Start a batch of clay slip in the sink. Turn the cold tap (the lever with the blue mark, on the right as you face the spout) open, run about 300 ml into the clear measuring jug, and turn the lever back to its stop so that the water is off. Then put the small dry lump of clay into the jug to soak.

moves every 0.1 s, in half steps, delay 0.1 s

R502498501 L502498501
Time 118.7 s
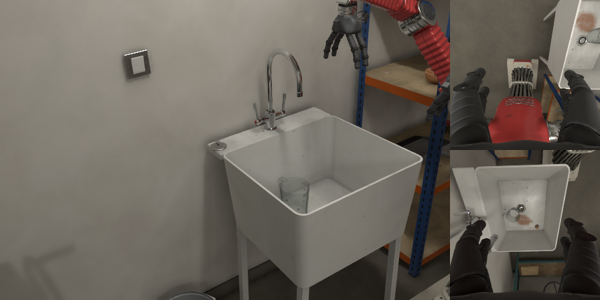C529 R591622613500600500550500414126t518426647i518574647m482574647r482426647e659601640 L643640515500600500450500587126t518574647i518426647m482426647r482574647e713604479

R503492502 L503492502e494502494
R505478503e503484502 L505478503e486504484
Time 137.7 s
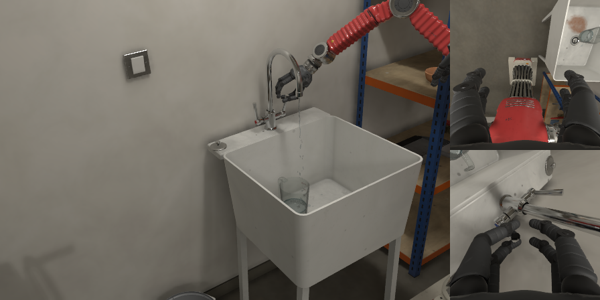C529 R544677676429570501430429499014t518485647i518515647m482515647r482485646e653592658 L643615515500600500450500587126t518574647i518426647m482426647r482574647e705594477

R491496521497506501500
R492496519
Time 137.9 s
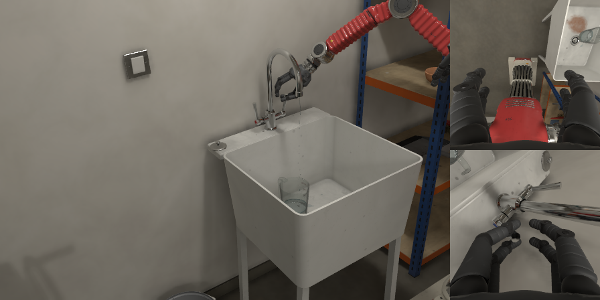C529 R543677678428570502430428503013t518486647i518515647m482515647r482485646e652593658 L643615515500600500450500587126t518574647i518426647m482426647r482574647e705594477

R492496519
R494498517
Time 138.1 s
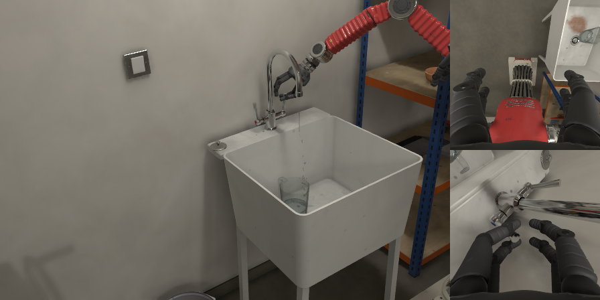C529 R542677679429570502430429503012t518486647i518515647m482515647r482485646e652594658 L643615515500600500450500587126t518574647i518426647m482426647r482574647e705594477

R495498516t500501499
R496498514
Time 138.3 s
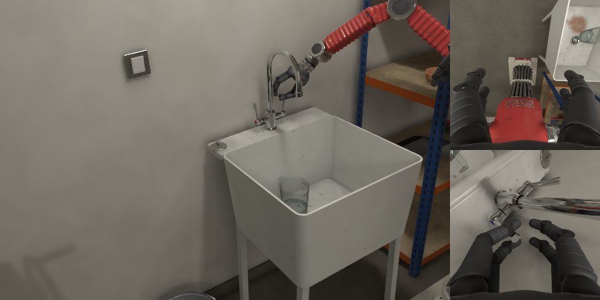C529 R542677680429570502430429503013t519486647i518515647m482515647r482485646e651594658 L643615515500600500450500587126t518574647i518426647m482426647r482574647e705594477

R497500512t499501499
R501500506
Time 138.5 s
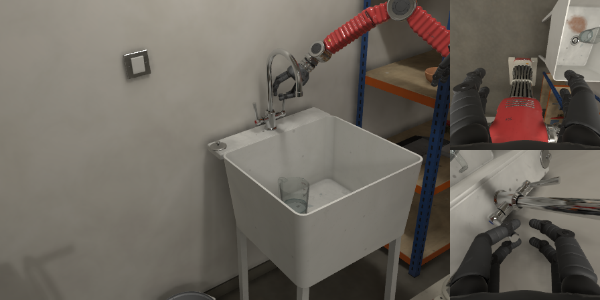C529 R541677680429570502430429503013t519486646i518515647m482515647r482485646e651594658 L643615515500600500450500587126t518574647i518426647m482426647r482574647e705594477

R506498499
R508498495
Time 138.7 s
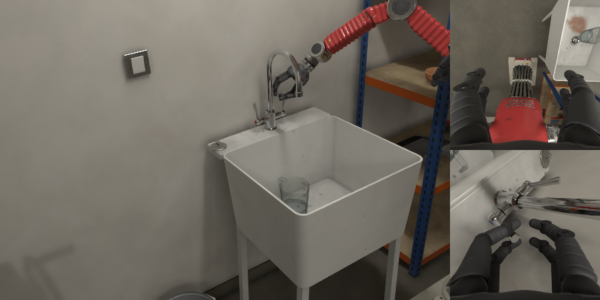C529 R542677679429570502430429503012t518487646i518515647m482515647r482485646e652594658 L643615515500600500450500587126t518574647i518426647m482426647r482574647e705594477

R510498492t499500500
hold
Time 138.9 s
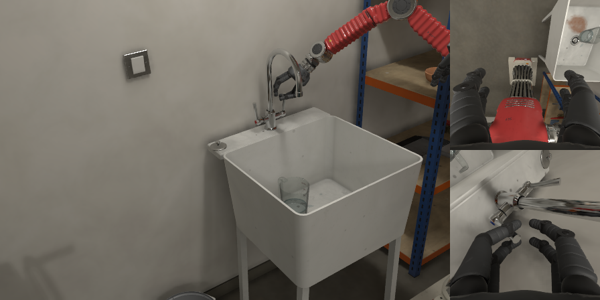C529 R542677679428570503430428503012t518487646i518515647m482515647r482485646e652593658 L643615515500600500450500587126t518574647i518426647m482426647r482574647e705594477

Rt500498501
Rt501498501
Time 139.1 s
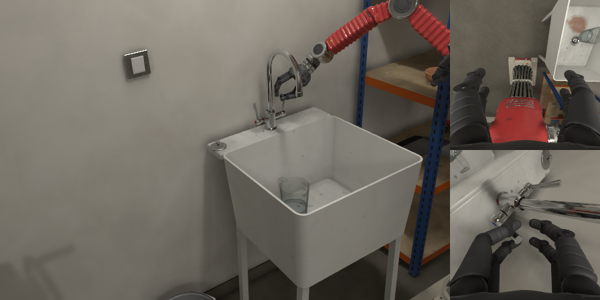C529 R543677678428570503430428502013t518486646i518515647m482515647r482485646e652593658 L643615515500600500450500587126t518574647i518426647m482426647r482574647e705594477

hold
R506494499t501498500i500502500m500501500r500498500
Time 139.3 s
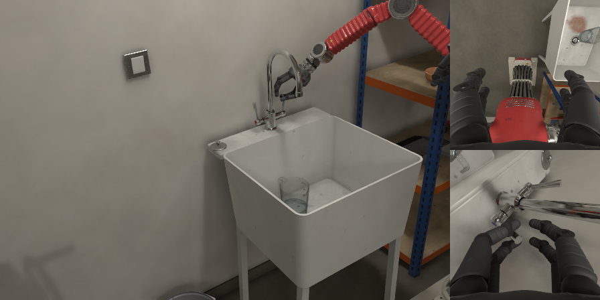C529 R543677678428570502430428502014t518485647i518515647m482515647r482485646e652593658 L643615515500600500450500587126t518574647i518426647m482426647r482574647e705594477

R520480499t500495500i500505500m500505500r500495500
R535470494t500492500i500508500m500508500r500492500
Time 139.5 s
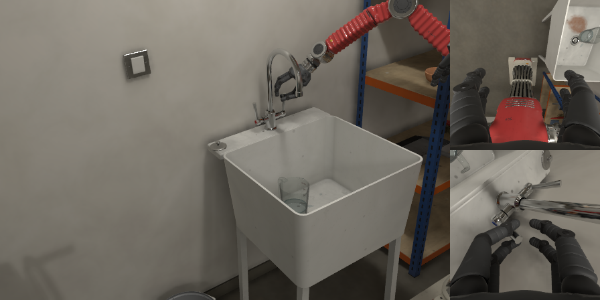C529 R544676678429570502430428502018t519483647i518517647m482516647r482483646e654591658 L643615515500600500450500587126t518574647i518426647m482426647r482574647e705594477

R544486469494502498500t500490500i500510500m500511500r500490500
R547518442491506496500t500489500i500511500m500511500r500489500
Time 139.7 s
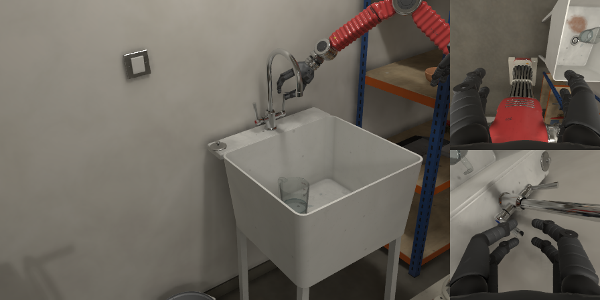C529 R549674676429570502430429504029t519477647i518522647m482522647r482478647e658588657 L643615515500600500450500587126t518574647i518426647m482426647r482574647e705594477

R540548424487508494500t500489500i500512500m500512500r500488500
R534560415487508494500t500489500i500512500m500512500r500488500
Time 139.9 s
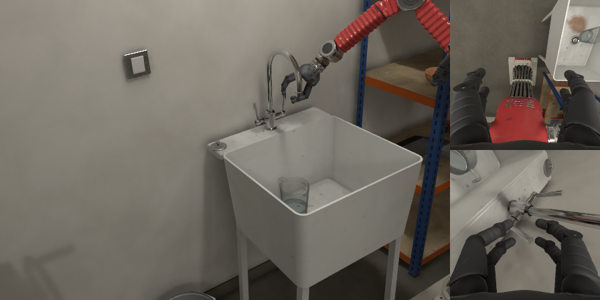C529 R554680666430572501429431510047t519468647i518531647m482531647r482469647e659586657 L643615515500600500450500587126t518574647i518426647m482426647r482574647e705594477

R531566413486508496500t500489500i500512500m500512500r500488500
R529566414486508496500t500489500i500512500m500512500r500488500
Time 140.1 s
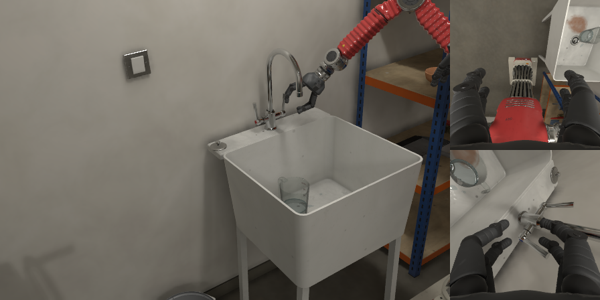C529 R556686659431572500428432514057t519463647i518536647m482536647r482464647e658588657 L643615515500600500450500587126t518574647i518426647m482426647r482574647e705594477

R526562412483508494500t500489500i500512500m500512500r500488500
R522558407481508492500t500491500i500510500m500510500r500490500
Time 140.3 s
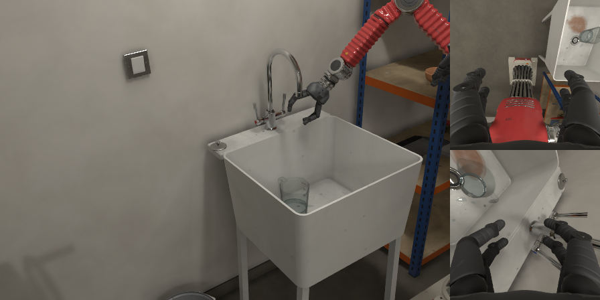C529 R559693650433574498427434520072t519456647i518544647m482544647r482456647e656590658 L643615515500600500450500587126t518574647i518426647m482426647r482574647e705594477

R517552401479510491500e465522484
R513546399478512490500
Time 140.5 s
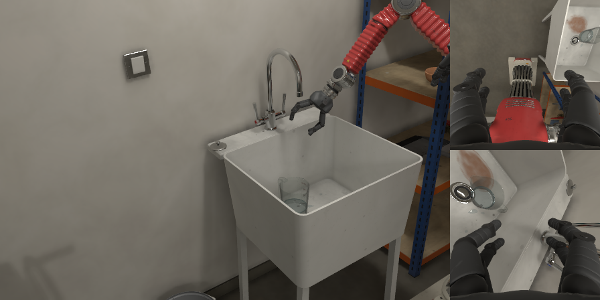C529 R561699639435576495426438527082t519451647i518549647m482549647r482451647e652592657 L643615515500600500450500587126t518574647i518426647m482426647r482574647e705594477

R506540395478514490500
R505534393475514491500e461532487
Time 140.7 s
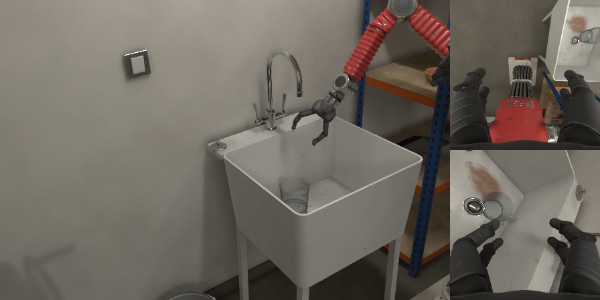C529 R561703628437577492426443536083t519451647i518549647m482550647r482451647e648595653 L643615515500600500450500587126t518574647i518426647m482426647r482574647e705594477

R500530393473516490500e462536489
R497526391470516490500e461544494
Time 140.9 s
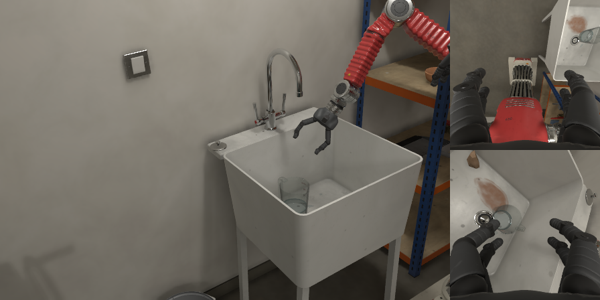C529 R562707617439579488426450545083t519450647i518550647m482550647r482450647e643598652 L643615515500600500450500587126t518574647i518426647m482426647r482574647e705594477

R494522391469516489500e461544487
R493518390469516489500e463548490
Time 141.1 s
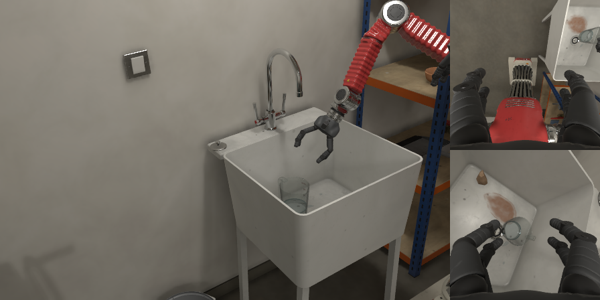C529 R561710605442580484427458555083t519450647i518550647m482550647r482450647e639603650 L643615515500600500450500587126t518574647i518426647m482426647r482574647e705594477

R490514391470516488500e462550485
R488512390467518488500e461558487
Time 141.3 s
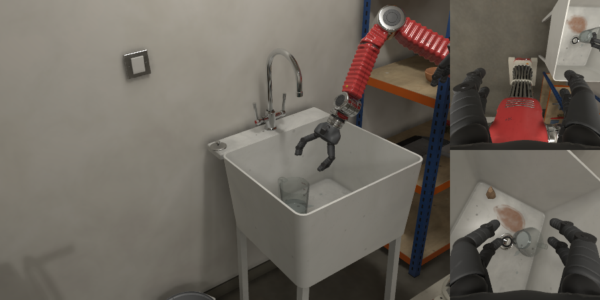C529 R560712591445580477430470565083t519450647i518550647m482550647r482450647e635608648 L643615515500600500450500587126t518574647i518426647m482426647r482574647e705594477

R484508389467518488500e463550473
R484508392469518489500e465544463
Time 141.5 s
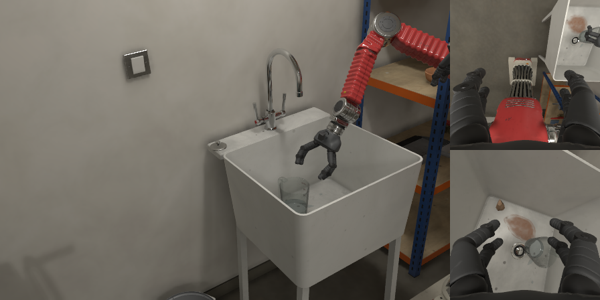C529 R559713582446580473433478571083t519450647i518550647m482550647r482450647e631613645 L643615515500600500450500587126t518574647i518426647m482426647r482574647e705594477

R484506392469516489500e467550467
R485506402470516490500e470550466
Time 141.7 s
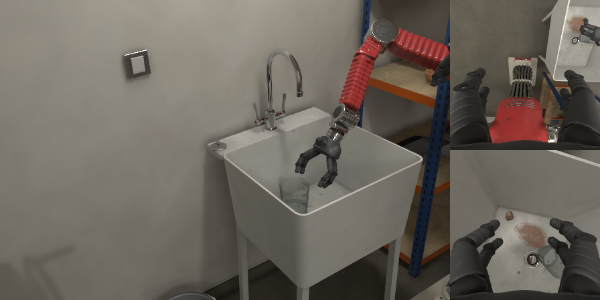C529 R557714570448579468437489577083t519450647i518550647m482550647r482450647e628617641 L643615515500600500450500587126t518574647i518426647m482426647r482574647e705594477

R487504425475514491500
R493502445482508495500
